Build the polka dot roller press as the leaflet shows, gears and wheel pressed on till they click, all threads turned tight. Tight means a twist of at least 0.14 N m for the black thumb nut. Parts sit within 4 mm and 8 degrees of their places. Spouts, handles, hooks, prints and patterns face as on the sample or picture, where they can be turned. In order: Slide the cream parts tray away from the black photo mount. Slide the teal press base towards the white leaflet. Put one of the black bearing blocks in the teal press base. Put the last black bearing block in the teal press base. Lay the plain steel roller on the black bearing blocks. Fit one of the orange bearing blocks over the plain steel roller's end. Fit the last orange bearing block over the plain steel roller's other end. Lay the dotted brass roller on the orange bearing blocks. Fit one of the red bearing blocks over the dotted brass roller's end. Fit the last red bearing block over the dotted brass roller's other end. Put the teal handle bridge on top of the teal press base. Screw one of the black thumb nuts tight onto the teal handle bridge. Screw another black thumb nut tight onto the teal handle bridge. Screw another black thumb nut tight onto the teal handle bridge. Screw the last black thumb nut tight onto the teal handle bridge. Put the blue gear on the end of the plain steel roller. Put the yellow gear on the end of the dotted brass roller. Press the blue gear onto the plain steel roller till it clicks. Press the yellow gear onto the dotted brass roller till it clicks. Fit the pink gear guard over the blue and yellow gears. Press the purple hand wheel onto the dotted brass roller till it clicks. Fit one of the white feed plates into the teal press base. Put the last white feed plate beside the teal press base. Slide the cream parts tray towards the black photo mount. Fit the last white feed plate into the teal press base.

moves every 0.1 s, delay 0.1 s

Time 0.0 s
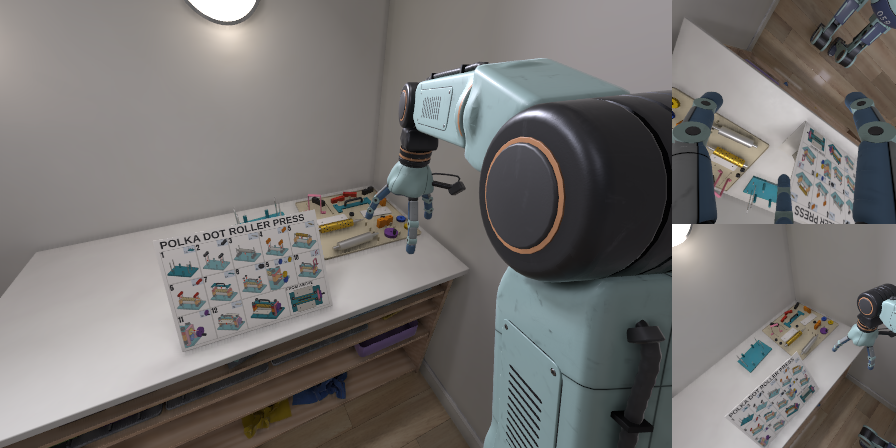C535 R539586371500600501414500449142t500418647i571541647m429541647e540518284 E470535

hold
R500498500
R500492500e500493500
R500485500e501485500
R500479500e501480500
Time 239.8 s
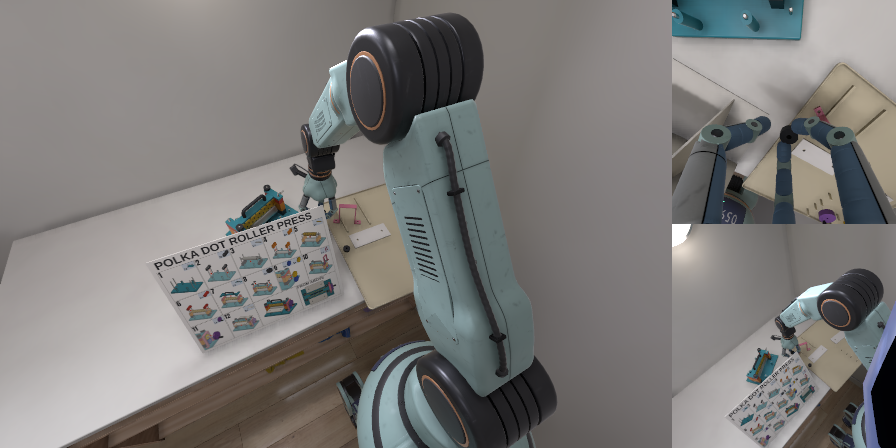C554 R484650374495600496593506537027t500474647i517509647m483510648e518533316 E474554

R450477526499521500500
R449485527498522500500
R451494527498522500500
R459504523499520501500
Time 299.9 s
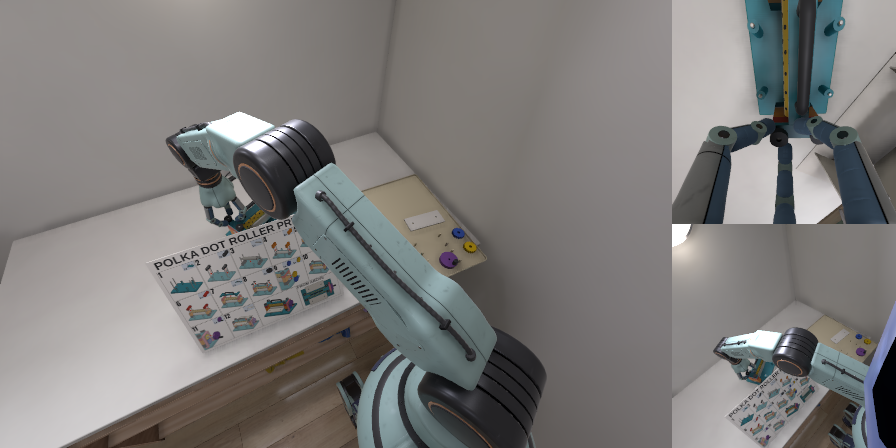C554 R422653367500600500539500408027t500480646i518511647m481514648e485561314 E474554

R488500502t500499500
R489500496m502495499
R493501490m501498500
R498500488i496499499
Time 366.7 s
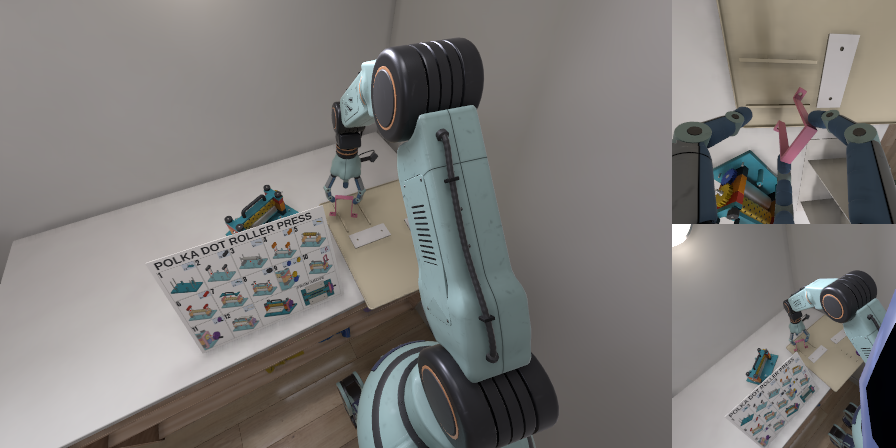C554 R505648390498599489487489401069t500451647i534520648m466520647e526540326 E474554

R459458518501514500500
R452465521501515500500
R447477522500516500500
R443488521500516500500
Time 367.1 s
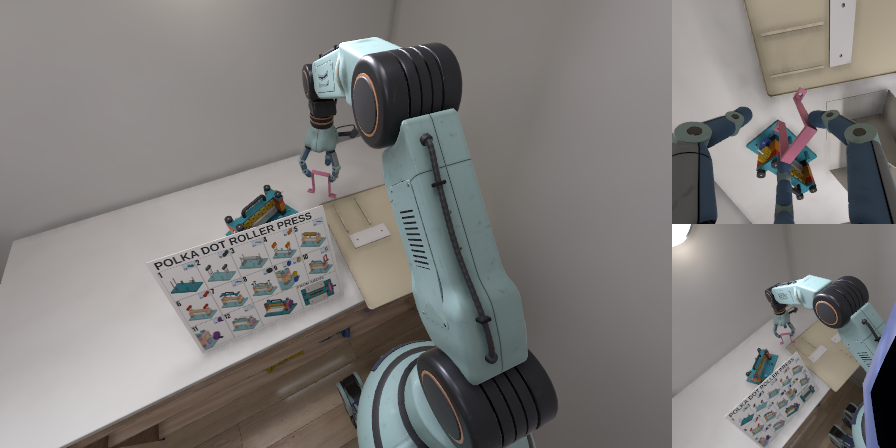C554 R485633398497600491465491407069t500451647i534520648m466520647e519545327 E474554

R444506518501516500500
R449522514501515500500
R459536507501513500500
R470543501501510501500
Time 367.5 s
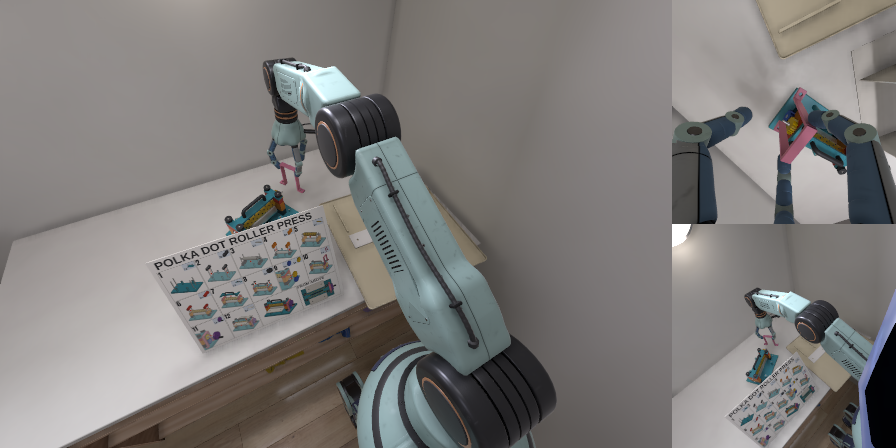C554 R461643403496600493444492418069t500451647i534520648m466520647e507564333 E474554

R481539497501506501500
R489532496
R494521496500501501500
R497511497
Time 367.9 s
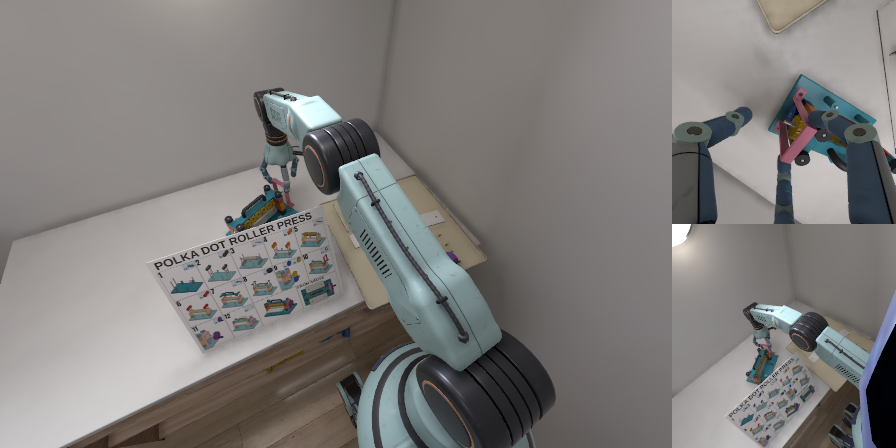C554 R456654402495600493440492420069t500451647i534520648m466520647e503571334 E474554

hold
hold
R500500500
hold
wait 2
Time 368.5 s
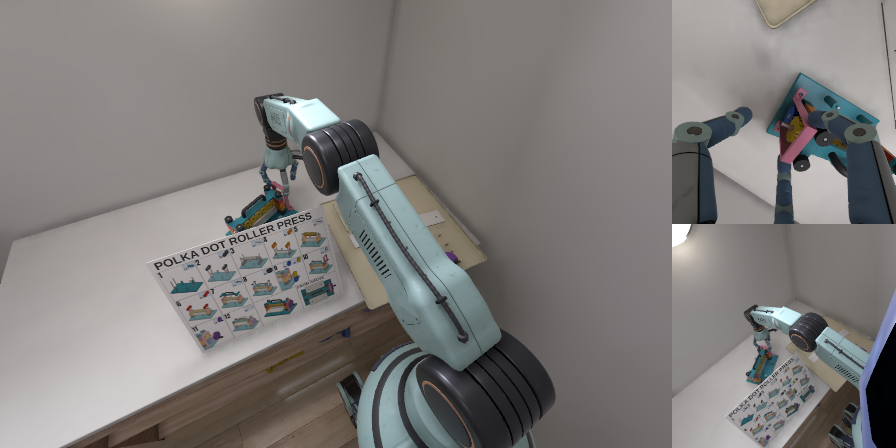C554 R456656402494600493440491420069t500451647i534520648m466520647e503571334 E474554

hold
R499500500
R498500499501500499500
R497501498
R496501498
R496502499500499500500
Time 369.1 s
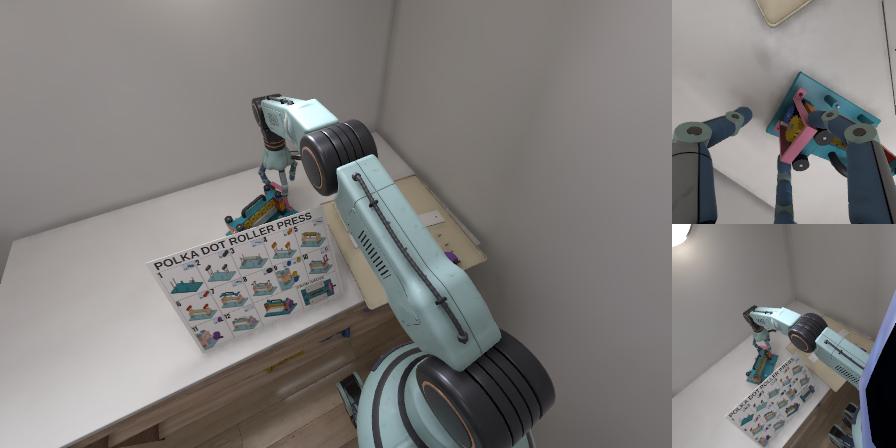C554 R455656401495600494440493420069t500451647i534520648m466520647e502571333 E474554

R498503500
R499505500
R499506499
R499507499
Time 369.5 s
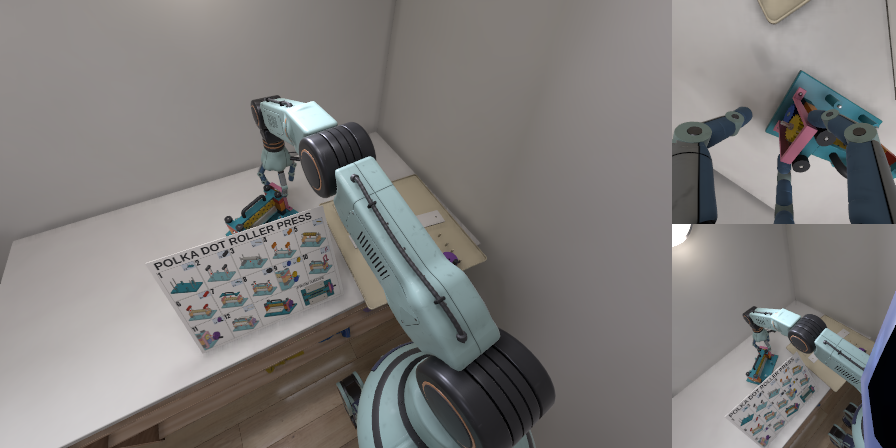C554 R454657401495600494441493420068t500451647i534519648m466520647e502572334 E474554

R499509499
R500509499
R500510500i495501500
Rm505500500
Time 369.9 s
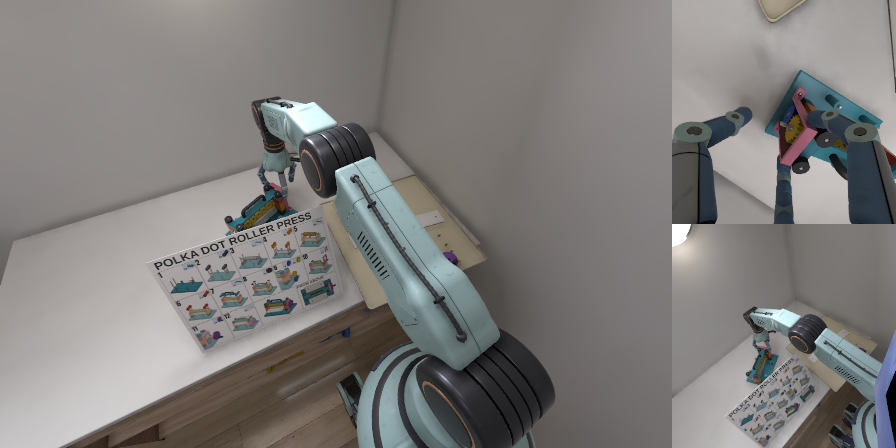C554 R455659401495600494441492420069t500451647i534519647m466520647e502573334 E474554

hold
Ri494500500
hold
R499503499
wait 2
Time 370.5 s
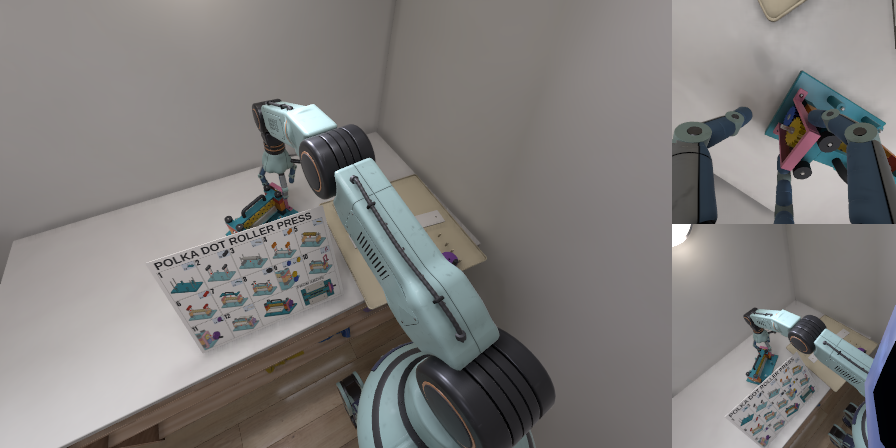C554 R454659401495600494441492420069t500451647i535519648m466519647e502573334 E474554

R500501500
R500498500
R499496499
R499495499
hold
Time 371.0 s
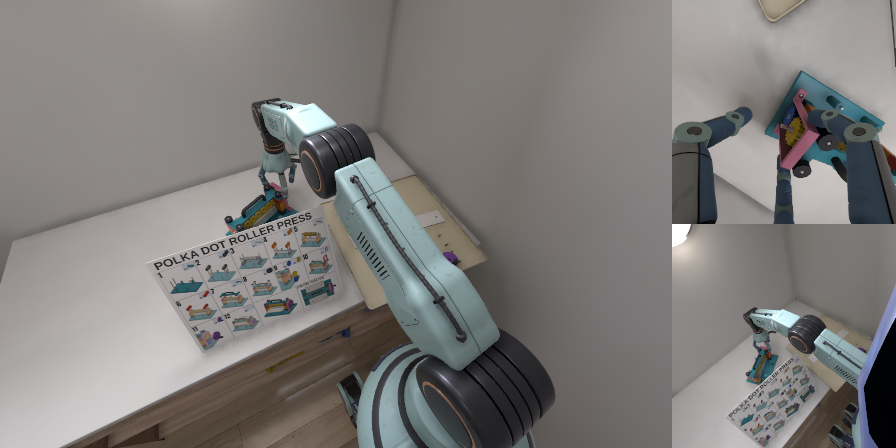C554 R455658401495600494441493420069t500451647i535519648m466519647e502572333 E474554

hold
hold
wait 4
R500500499500501499500
R499501499
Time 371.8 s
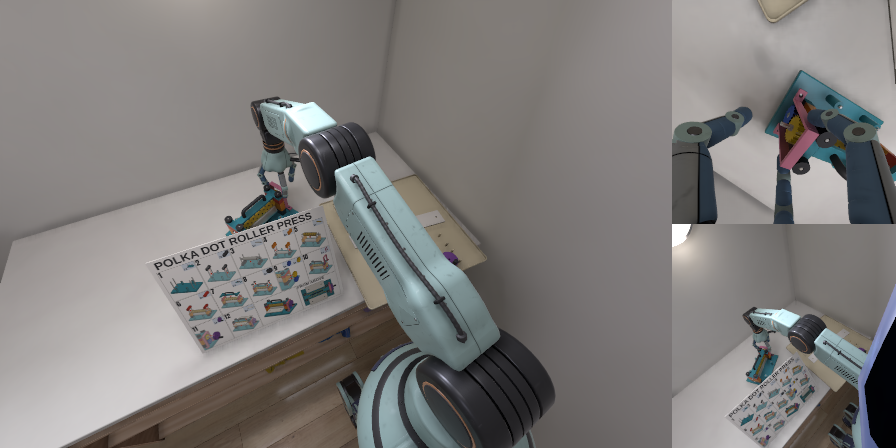C554 R455658401496600495440493420069t500451647i535519648m466519647e502572333 E474554

R499502499499501499500
R499503499
R499504499
R499506499
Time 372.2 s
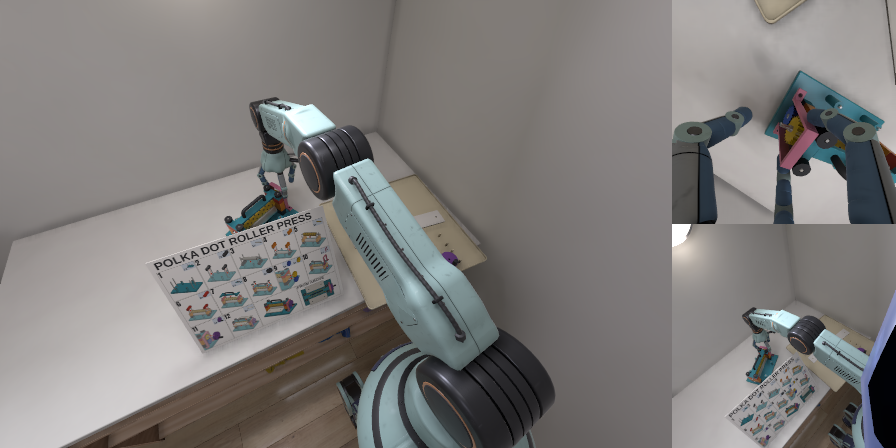C554 R454658401496600494440493421068t500451647i535518648m466519647e501574334 E474554

R499508499
R499508499
R500509499
R500510499
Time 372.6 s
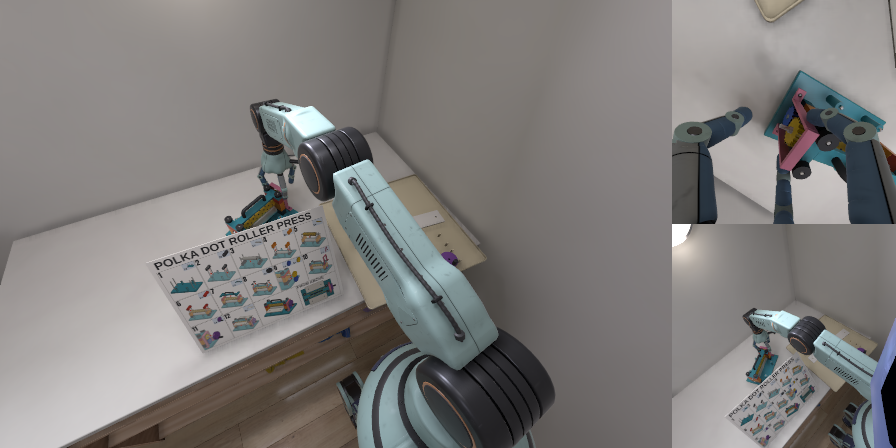C554 R454659401496600494440493421068t500451647i535517648m466519647e501575334 E474554

hold
hold
hold
R499504500
hold
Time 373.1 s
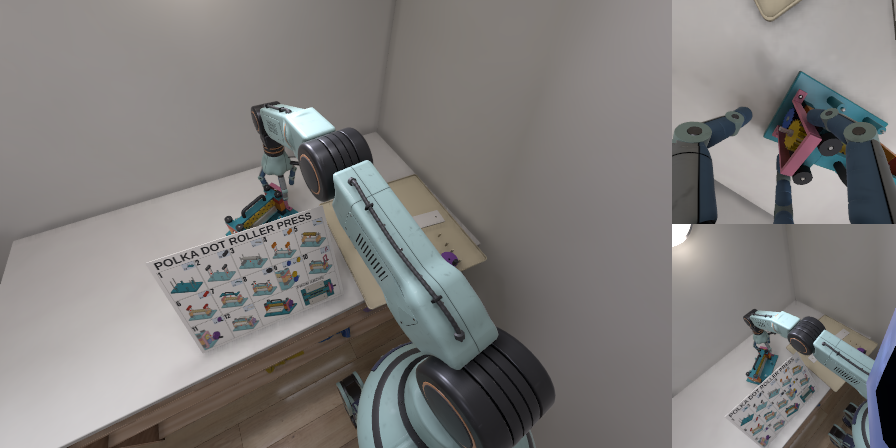C554 R454661401496600494440493421068t500451647i535518648m466519647e501575334 E474554

hold
hold
R499501500
R499499500
R499497499
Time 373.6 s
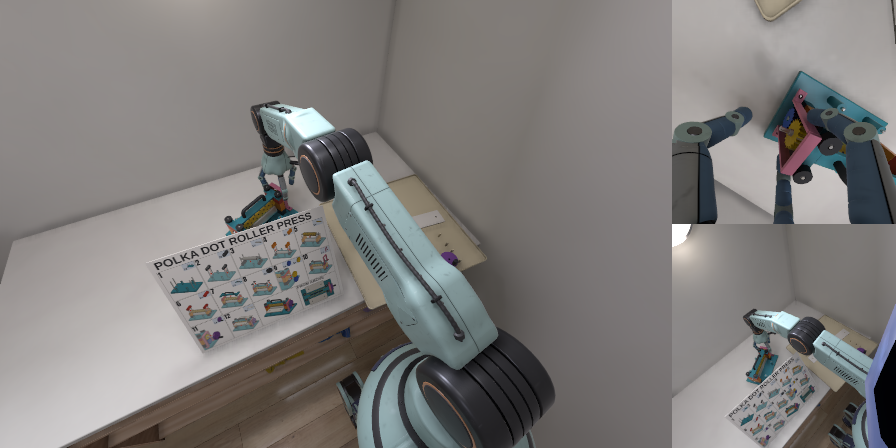C554 R454660401496600494440493421069t500451647i535518648m466519647e501575334 E474554

R500496499
R500496500
Ri495502499
hold
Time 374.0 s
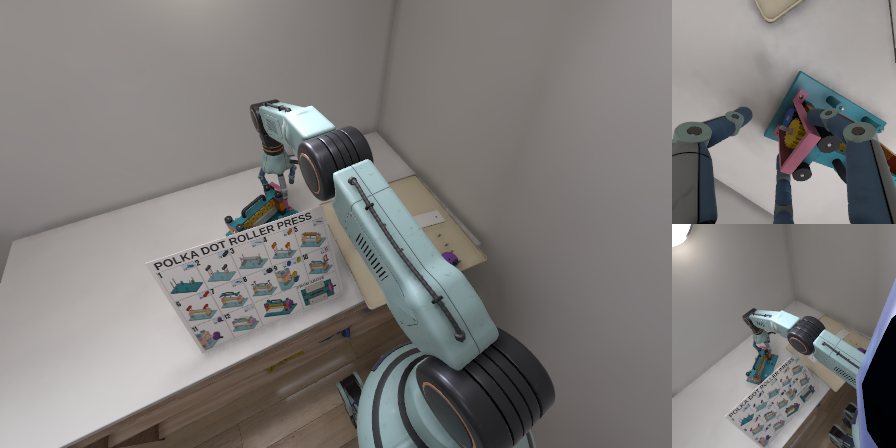C554 R454659401497600494440493421069t500451647i535518648m466519647e501574334 E474554

hold
R499499499
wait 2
R499499499500501500500i495502500
R498500499
R498501499m504501500
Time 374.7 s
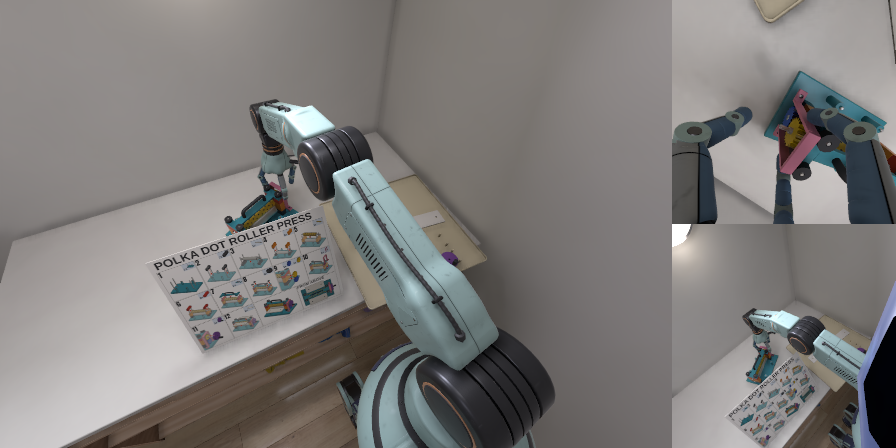C554 R454659401497600494439493421068t500451647i536517648m466518647e501574333 E474554

R499502499
R499504499i495503500
R499506500m504501500
R499508500
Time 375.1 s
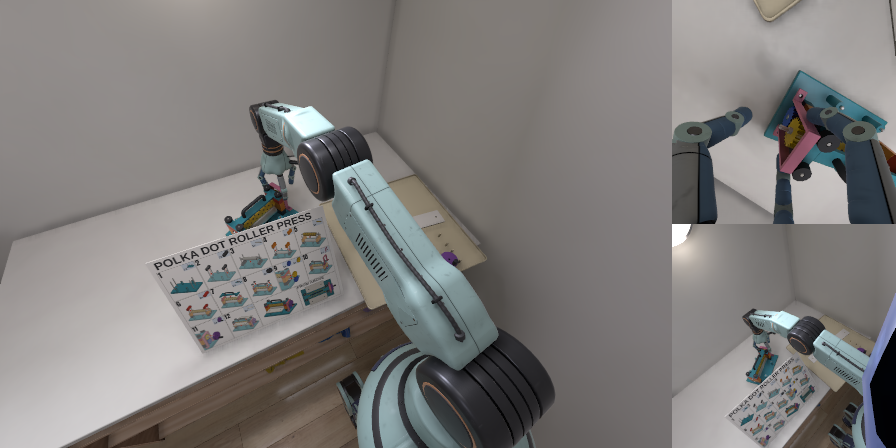C554 R454660401497600494439493421068t500451647i536517648m466518648e501575334 E474554

R499508499
R499506499
R499505499
Ri497502500
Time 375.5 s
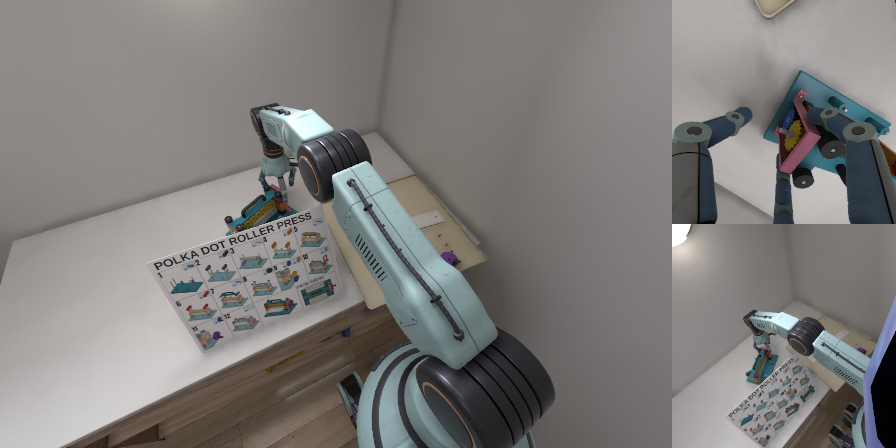C554 R454662401496600494439493421068t500451647i536517648m467518648e501576334 E474554

hold
Ri497503500
hold
hold
Ri498503500
Rm503502500
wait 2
R500501500
R500499500500501500500i499503501
hold
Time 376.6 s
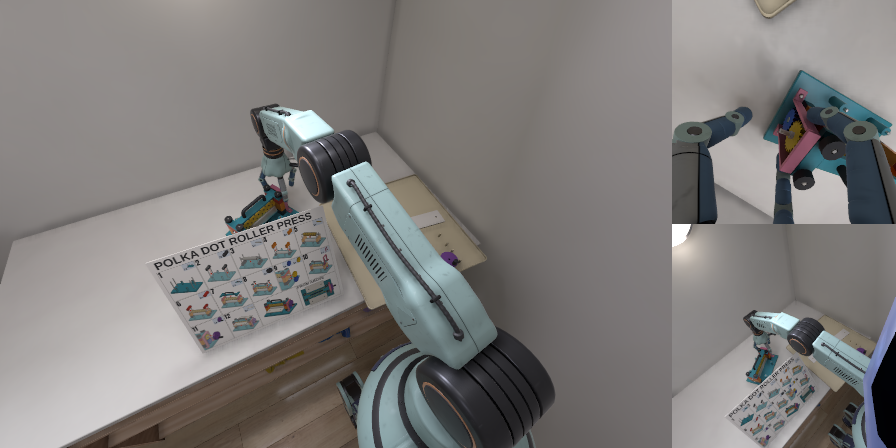C554 R454662401496600494439493421068t500451647i537517648m467518648e501576334 E474554

Ri498503500
Rm503501500
hold
Ri499502500m502501500
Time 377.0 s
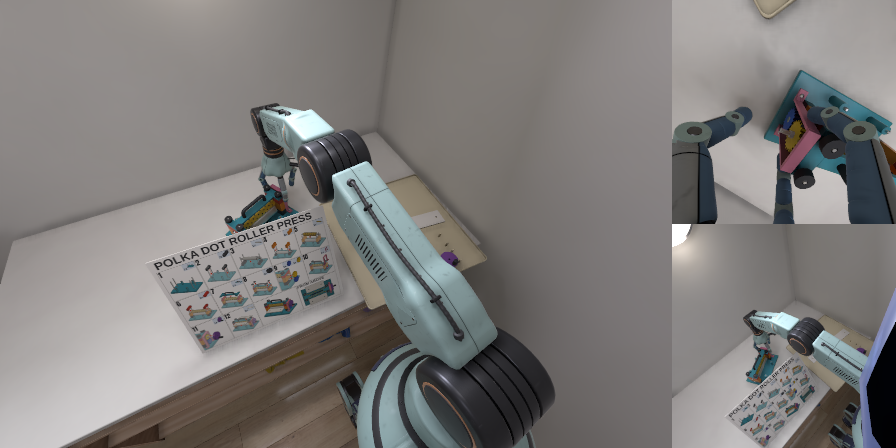C554 R454662401496600494438493422069t500451647i537517648m467518648e501576334 E474554

R500500500i500501500m501500500
R501500500t500499500i501501500m499501500
R502500501t500496500i503502500m497502500
Ri504502500m496503500
R501497500t500501500i503502500
R500492500t500505500i505505499m493504499
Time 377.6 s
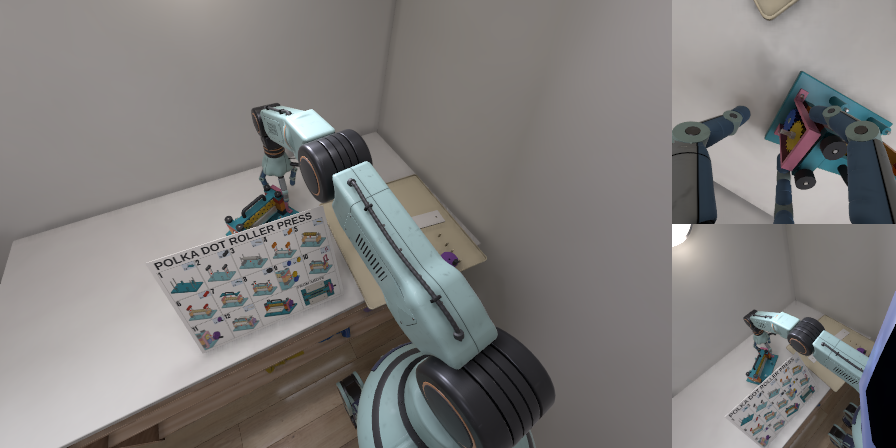C554 R454661401496600494438493422076t500448647i541519648m464521648e501575334 E474554

R501485500i503504499
R503479499499502498500
R510473495498505496500i499501499m499501499
R519469492498509494500i498501499
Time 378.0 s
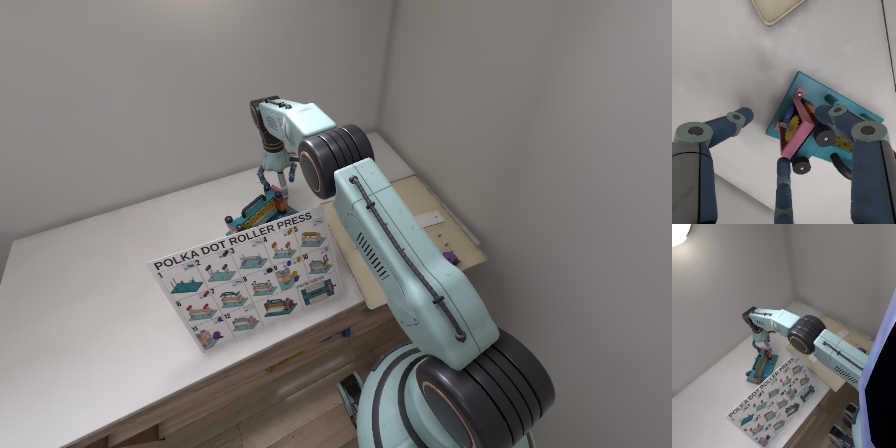C554 R456654401498600493437493423080t500453647i543523647m458524647e502571333 E474554

R532471486497513491500
R542476482497515488500m501500500
R550483479497516487500i499500500
R555489477497516488500
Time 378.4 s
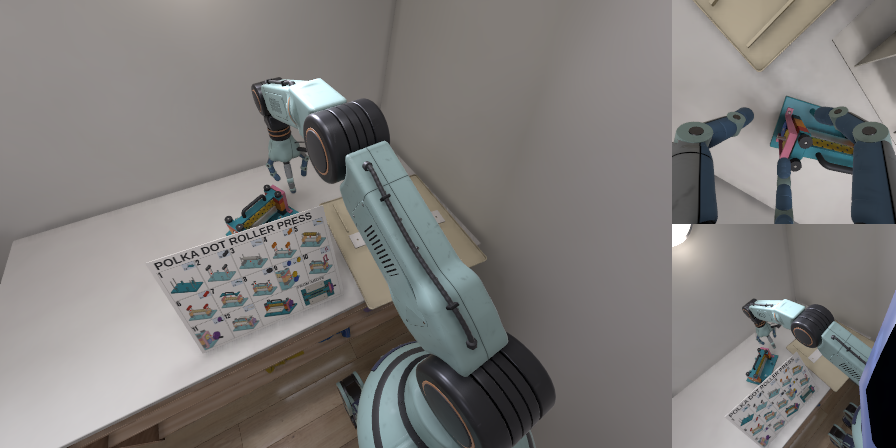C554 R471643394510599489422501437079t500453647i541523647m459524647e508555329 E474554

R556494476498515488500
R557497476499515487500
R557500476499514487500
R557502476499513488500
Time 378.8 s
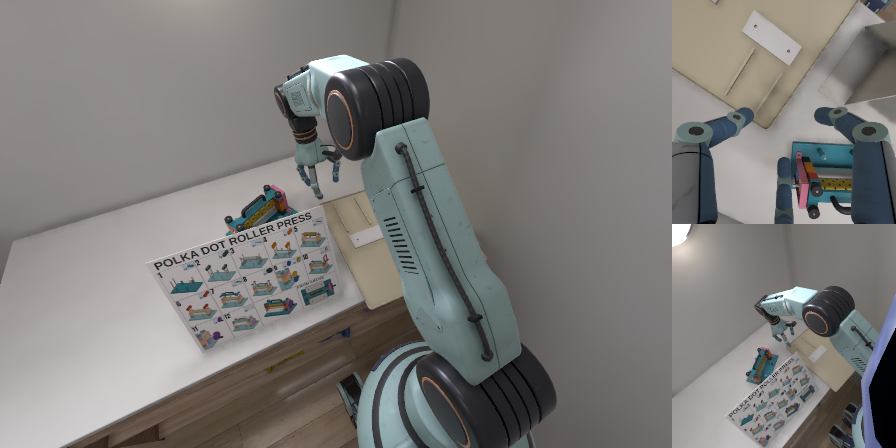C554 R499640382526595482410517459078t500453647i541523647m459524647e517542323 E474554

R556504476500513488500
R556505476500513488500
R557506476501513487500
R557507476501513487500
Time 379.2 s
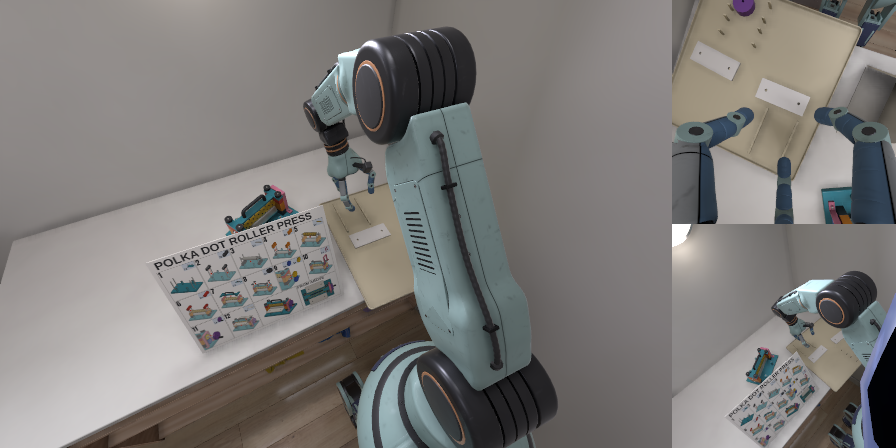C554 R521642373536591477408530475078t500453647i541523647m459524647e524534320 E474554

R556508476502512487500
R556510477502512487500
R556511477503512487500
R555512477503511486500
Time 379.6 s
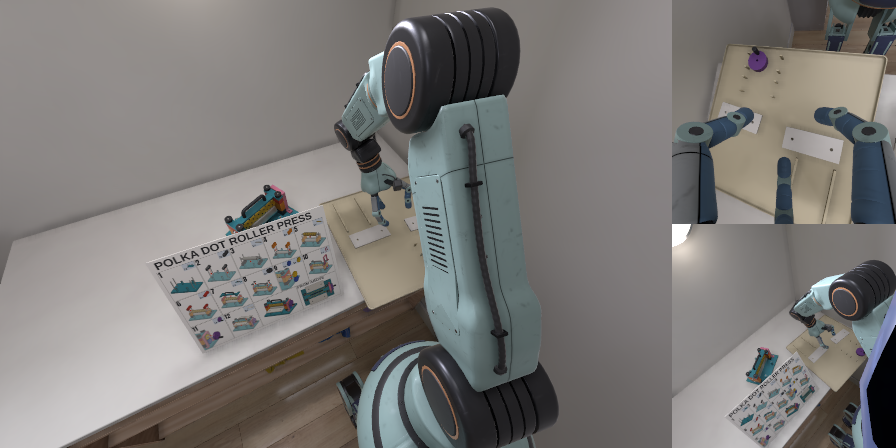C554 R546645363548584472412548494078t500453647i541523647m459524647e532532320 E474554

R555514476504511486500
R555517477504511486500
R553520478505512485500
R550524479506512483500
